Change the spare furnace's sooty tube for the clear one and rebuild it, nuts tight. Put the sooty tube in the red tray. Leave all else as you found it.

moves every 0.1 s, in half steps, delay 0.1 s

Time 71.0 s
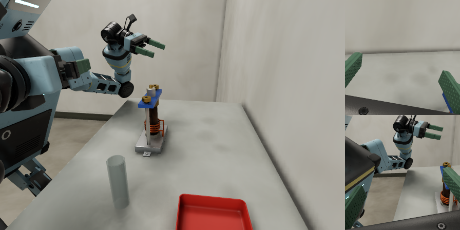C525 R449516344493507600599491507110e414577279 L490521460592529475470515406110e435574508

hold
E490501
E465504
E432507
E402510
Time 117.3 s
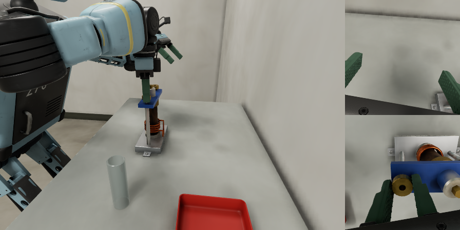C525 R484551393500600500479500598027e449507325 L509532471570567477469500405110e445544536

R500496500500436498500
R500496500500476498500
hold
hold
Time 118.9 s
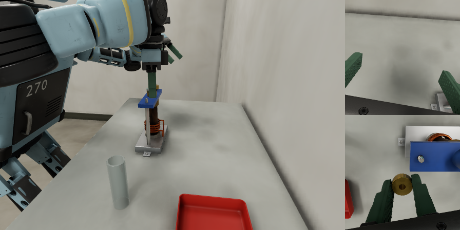C525 R491545384500600500495500600026e447504322 L509532471570567477469500405110e445544536

R526536463500578500500
R526552461500578500500e492518481
R528570461500576500500e492526481
R528584463500578500500
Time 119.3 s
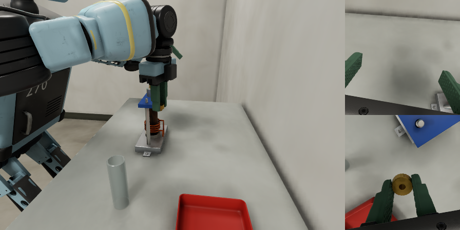C525 R496553376500600500551500586026e445507318 L509532471570567477469500405110e445544536

R526590463500578500500
R526590463500576498500
R526590463500574498500
R524592465500568500500
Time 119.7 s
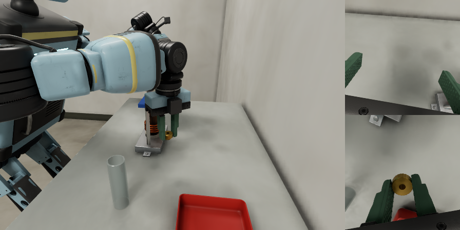C525 R502572368500600500590500544026e445516316 L509532471570567477469500405110e445544536

R518588476500550500500
R511580487500530500500
R505560493500514498500
R500540500
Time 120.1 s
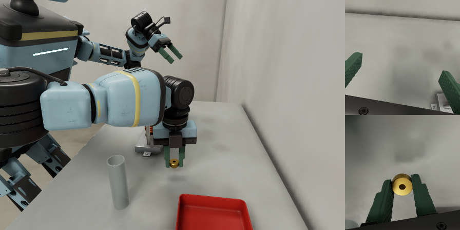C525 R506591362500600499600500506026e445525316 L509532471570567477469500405110e445544536

R500522500
R500512500
R500510500
hold
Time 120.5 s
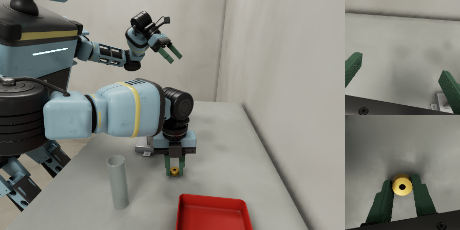C525 R506596362501600499600499504027e444528317 L509531471571567477469500405110e445544536

hold
R500506500
R500502500500500500524
hold
hold
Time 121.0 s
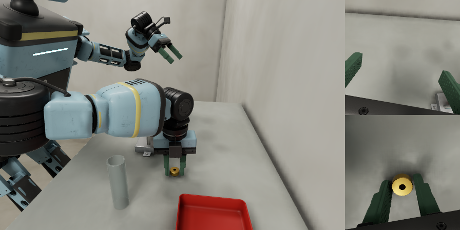C525 R506597362501600499600500504046e444528317 L509532471570567477469500405110e445544536

hold
R498494500 L500500500502502500460
R500482500 L497502494508508499460
R500466500500502500520 L495502488518518500460
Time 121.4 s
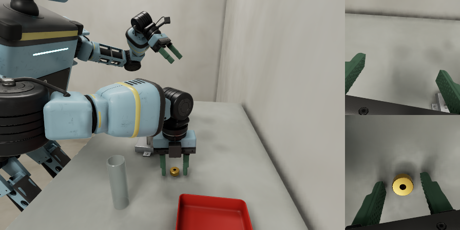C525 R506596362501600499600499504050e444528317 L509532471570567477468501405094e445544536

R498444496502510496500 L490504479534534500463
R493426491503520490500e485458469 L487506473546546499500
R486420481504540479500 L485506467550554499500
R479422476507558469500 L485504467550558501500
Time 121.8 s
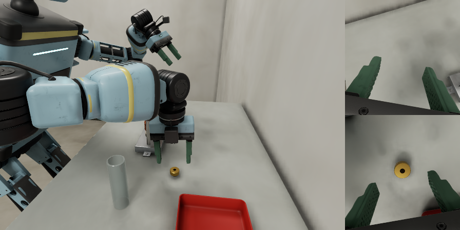C525 R505583361507600500600493493070e443522313 L507533466564573477443525422053e448540535

R477426472514566464500 L485506467550560501500
R479424472520568464500 L485506467548560499500
R477424470526570463500 L485506467546562501500e521456486
R477422472530568465500 L485504469542562502500e519454486
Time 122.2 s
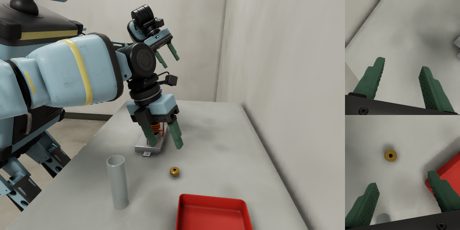C525 R500566355534594502579472445070e431516298 L504534458554582479417546468050e453533530

R477422472537564466500 L483504470540564502500e518458482
R477422472543560465500 L483506470541566504500e516456482
R477424472545556465500 L485504469539566504500e518462476
R477424474547552467500 L485504467536568502500e515462474
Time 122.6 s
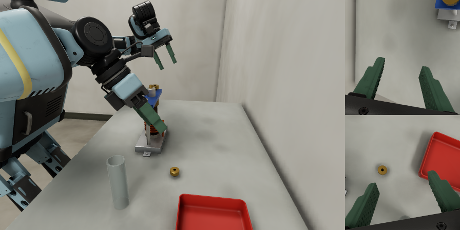C525 R495548348560580505536478409070e417515287 L500535451542589482415546526050e457523526

R482444480538538476500 L485508469535570504500e514462476
R488460485526526483500 L485504469533572505500e515468470
R495484494515512492500 L485506469531572507500e513468472
R500496498 L487504469529570507500e511462473
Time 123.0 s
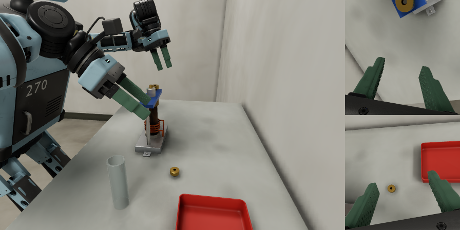C525 R492537344574567506508500400070e405514281 L496536443529595486447528580050e461513519

L485504469527572507500e513472467
L485504469525574507500e511470467
L485504469521574508500e510470463
L485502469519574510500e510478463
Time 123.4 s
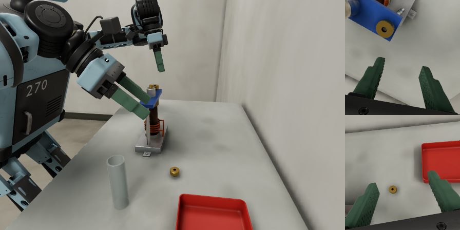C525 R492537344574567506509500400070e404515281 L493537437519598491490511599050e463508513

L485502469519574510500e508470461
R500500500 L485504469517574512500e508474459
L485502469515574512500e506474459
L485504471511570513500e504478463
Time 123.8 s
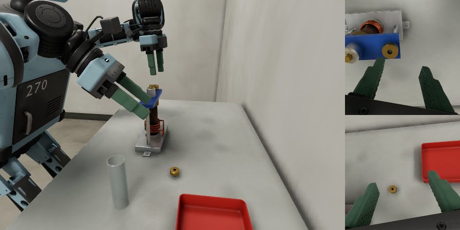C525 R492537344574567506509500400070e405515281 L490537430507600496545500589050e465502505

L490502479507554509500
L495500486505536508500
L497500492502518504500
hold
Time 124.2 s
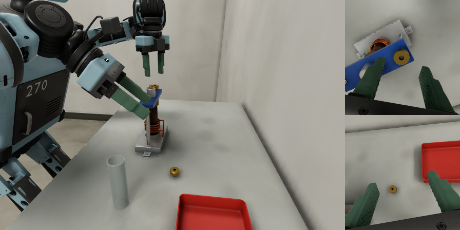C525 R492537344574567506509500400070e405515281 L488538426500600500573500568050e466500498

R500500500500502500500
hold
hold
L500508500500504500500
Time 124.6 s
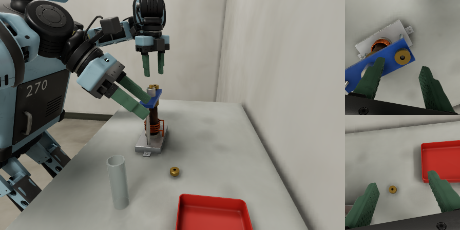C525 R492537344574567506508500400070e405515281 L488538426500600500574500567050e466500497

L500518502500510500500
L500530502500516500500
L500538500500520500500
L502542500500514500500
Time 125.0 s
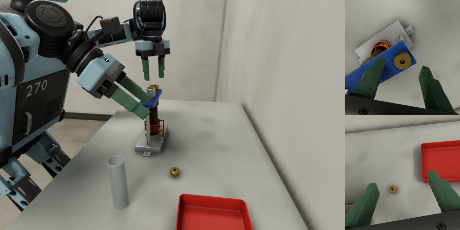C525 R492537344574567506508500400070e405515281 L488543426500600500580500560050e467502498

L500540500500508500500
L500532500
L500520500
L500510500
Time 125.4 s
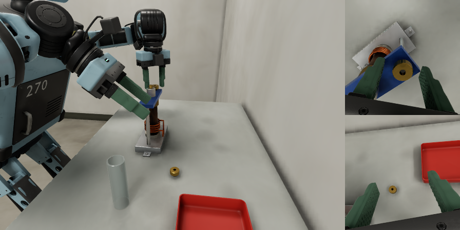C525 R492537344574567506508500400070e405515281 L488550426500600500583500556050e467507499

hold
hold
L500500500500500500460
L500500500500500500460
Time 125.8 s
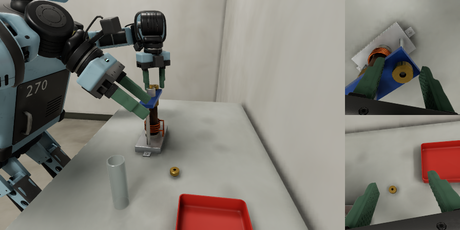C525 R492537344574567506508500400070e405515281 L488551426500600500583500556050e467507499

L500500500500500500460
L500500500500500500467
hold
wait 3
L500498500500454500500
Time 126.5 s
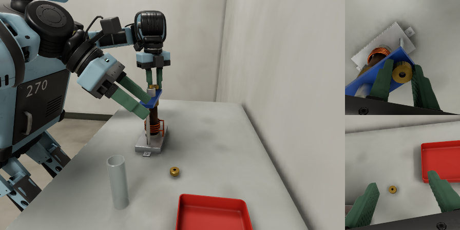C525 R492537344574567506508500400070e405515281 L488551426500600500583500556026e467507499

L500498500500408500500
L500498500500390498500e498486500
L500498500500390498500
L500498502500388498500
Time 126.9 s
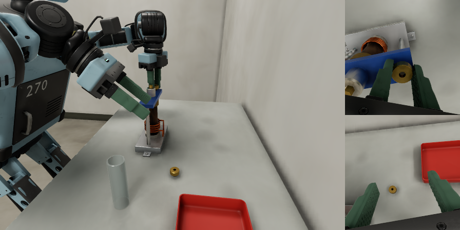C525 R492537344574567506508500400070e405515281 L488551426500600500542500591026e467506499

L500498502500388498500
L500498502500390496500
L500496504500390498500
L500496504500390498500e496482502
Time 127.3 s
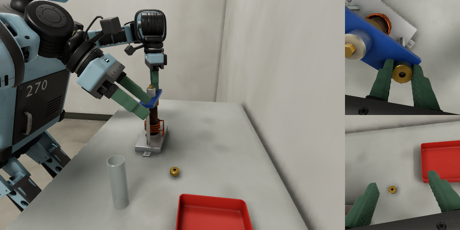C525 R492537344574567506508500400070e405515281 L488551426500600500452500588026e467504499

L500496504500388498500
L500496504500388498500
L500496504500388498500
L499496506500390498500
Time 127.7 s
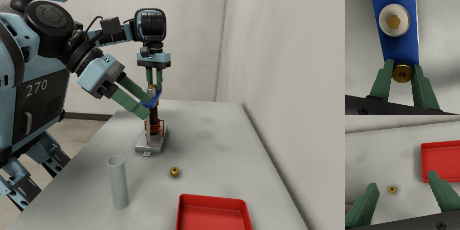C525 R492537344574567506508500400070e405514281 L488551425500600500406500533026e466502499

L499496506500390498500e496480500
L499496506502388498500
L499494506502390498500
L499494506500390498500
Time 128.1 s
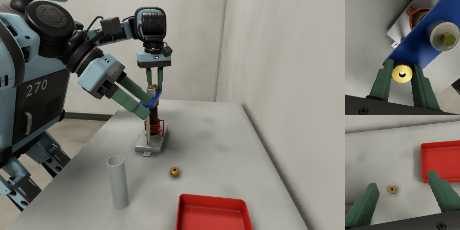C525 R492537344574567506508500400070e405514281 L488551425500600500417499444026e466499499

L499494506500388498500
L497494506502388498500
L497494506502390498500e496478496
L496494504502390498500
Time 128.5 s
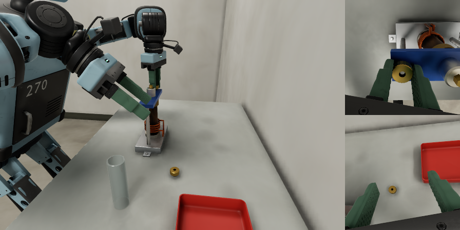C525 R492537344574567506508500400070e405514281 L488551425500600499486499401026e465496499

L496494504502390498500
L496494504500390498500
L498492504500388498500
L498492504500390498500e492472497
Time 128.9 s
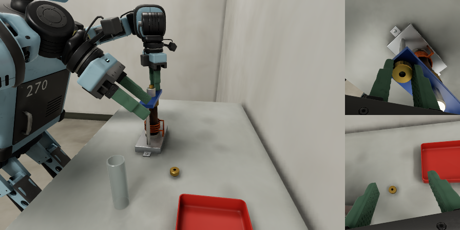C525 R492537344574567506508500400070e405515281 L488551426500600499555499417026e464494499

L498492504500398498500
L498492504500436498500
L498492504500476500500
hold
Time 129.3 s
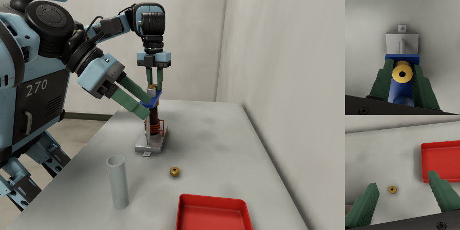C525 R492537344574567506508500400070e405514281 L488551426500600500596500470026e463490498

hold
L498492504500500500512
hold
hold
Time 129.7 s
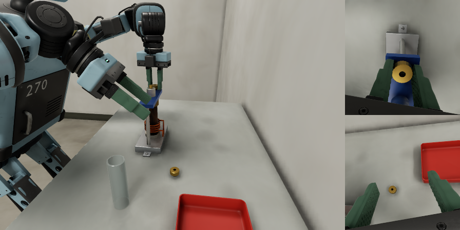C525 R492537344574567506508500400070e405514281 L488551426500600500596500473030e463490499

hold
L502502500500508500500
L502502500502548500500
L500500500502588502500
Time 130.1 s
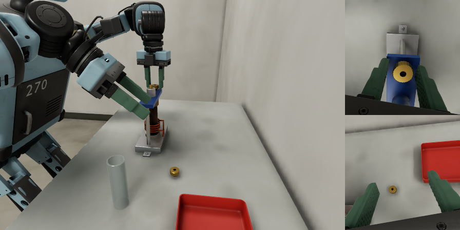C525 R492537344574567506508500400070e405514281 L488550426500600500596500471038e463489499

L498500498500606502500
L500502500500610502500
L500500500500610502500
L500500498500610502500e504512500
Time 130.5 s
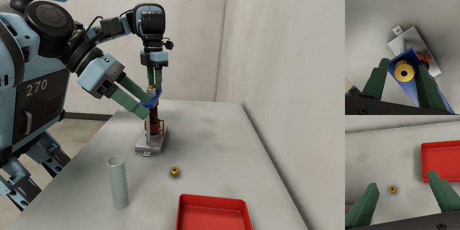C525 R492537344574567506508500400070e405514281 L488550426500600500542500409038e465495499

L500500498500610502500
L500500498500610502500
L500500500500610502500
L500502500500610500500
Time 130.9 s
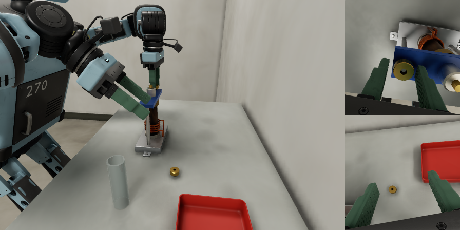C525 R492537344574567506508500400070e405515281 L488550426499600500472500404038e465497499

L500502500500610500500e502508500
L500500500502610502500
L500500500502610502500
L500502500500608502500
